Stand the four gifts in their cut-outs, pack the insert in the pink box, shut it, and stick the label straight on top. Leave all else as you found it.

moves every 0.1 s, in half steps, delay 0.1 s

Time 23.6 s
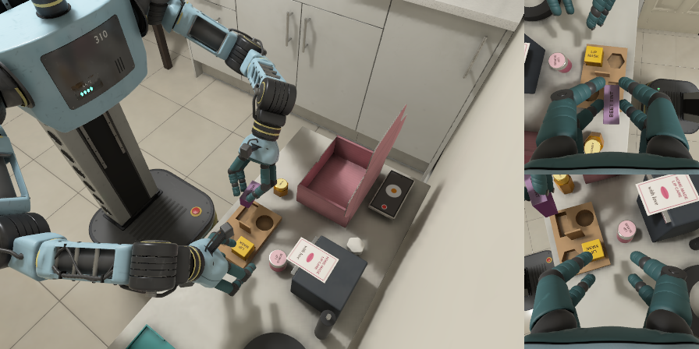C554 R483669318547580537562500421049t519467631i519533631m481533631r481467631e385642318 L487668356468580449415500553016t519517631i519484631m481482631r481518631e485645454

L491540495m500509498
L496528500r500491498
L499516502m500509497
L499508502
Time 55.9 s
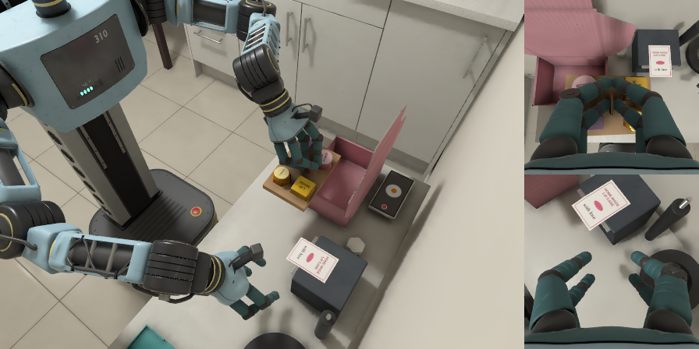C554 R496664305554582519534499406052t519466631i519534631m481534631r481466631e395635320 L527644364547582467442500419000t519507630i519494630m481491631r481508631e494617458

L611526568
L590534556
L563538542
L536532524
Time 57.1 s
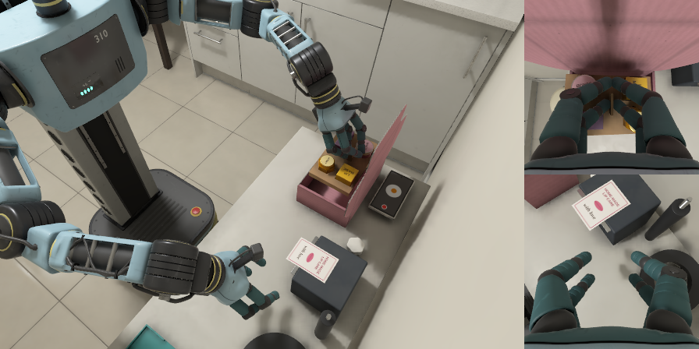C554 R496664305554582519534499406052t519466631i519534631m481534631r481466631e395635320 L548653376547582467442500418000t519507630i519494630m481491631r481508631e495620465

L501516496499500502500
L505538493
L505564493
L504580495
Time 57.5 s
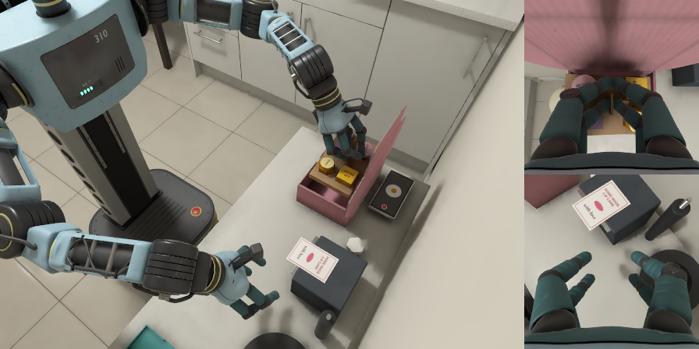C554 R496664305554582519534499406052t519466631i519534631m481534631r481466631e395635320 L549656376546582467442500418000t519507630i519494630m481491631r481508631e495622464

L501586498
L498584499
L497570501
L497554501
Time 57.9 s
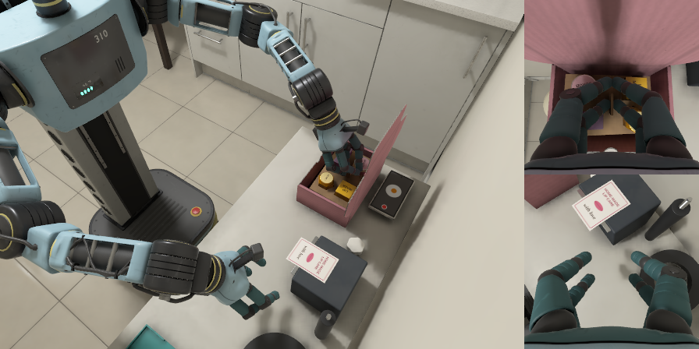C554 R496664305554582519534499406052t519466631i519534631m481534631r481466631e395635320 L550671375546582467442500418000t519507630i519494630m481491631r481508631e493628464

L497532503
hold
hold
hold
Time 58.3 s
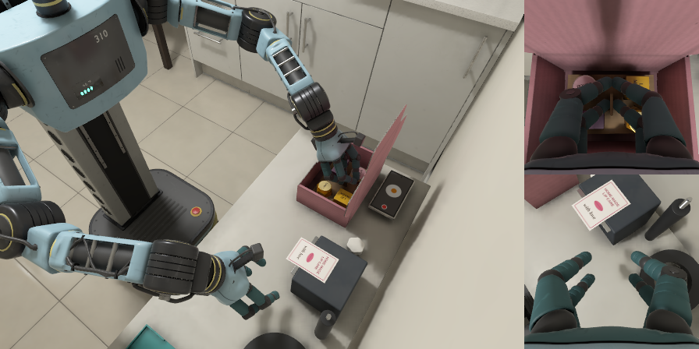C554 R496664305554582519534499406052t519466631i519534631m481534631r481466631e395635320 L550676375546582467442500418000t519507630i519494630m481491631r481508631e493629464

hold
hold
L497498501
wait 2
Lt500500499i500501499m500504498r500497498
Lt500504500i500497500m500499499r500501499
Lt500508501i500491501m500493500r500507500
Lt500509501i500490501m500492500r500508500
hold
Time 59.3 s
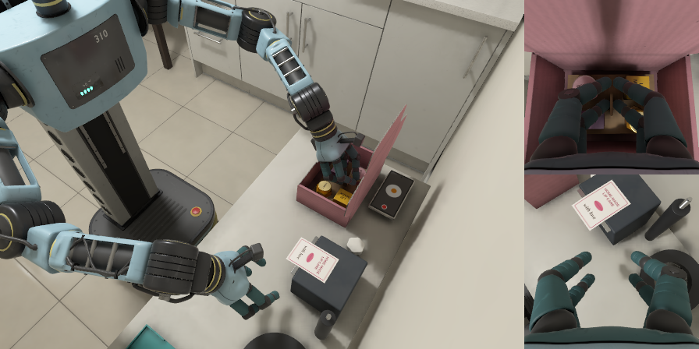C554 R496664305554582519534499406052t519466631i519534631m481534631r481466631e395634320 L549676375546582467442500418008t519513631i519489631m481488631r481512631e493629464

L497498501
hold
hold
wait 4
R491490501500494500500 L497482501
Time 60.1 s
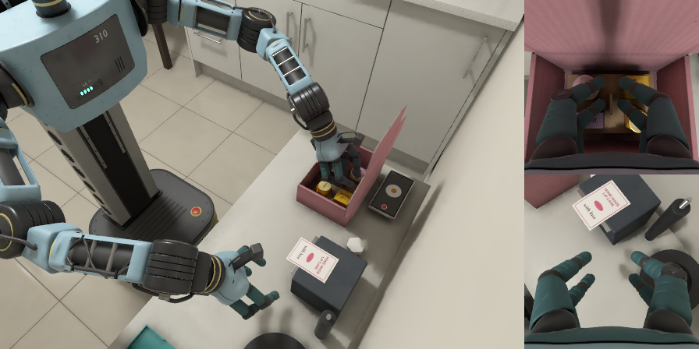C554 R496664305554582519534499406052t519466631i519534631m481534631r481466631e395634320 L549676375546582467442500418018t519517631i519483631m481483631r481517631e493629464

R484478498500488500500 L497460501
R473462498499478502500 L493432506500504500500
R465450497499472502500 L486414514500508500500
R460442498499468502500 L466412532500520500500
